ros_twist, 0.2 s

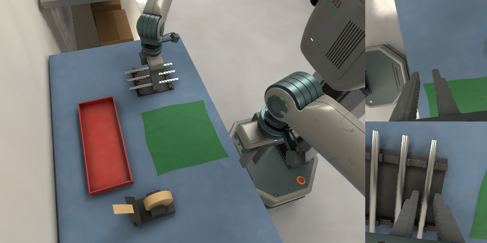R 634 -219 29, 0 0 -100, -1 100 0, 27. L 489 241 188, 0 0 -100, 100 0 0, 24. Base. Camera 757 425 756, -20 -51 -84, -95 30 5

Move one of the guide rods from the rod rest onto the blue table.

right_twist: {linear: {x: 0.000, y: 0.000, z: 0.000}, angular: {x: 0.00, y: 0.01, z: 0.02}}
right_gripper: {position: 0.027}
left_twist: {linear: {x: 0.000, y: 0.000, z: 0.000}, angular: {x: 0.00, y: 0.00, z: 0.00}}
left_gripper: {position: 0.024}
cmd_vel: {linear: {x: 0.000, y: 0.000}, angular: {z: 0.00}}
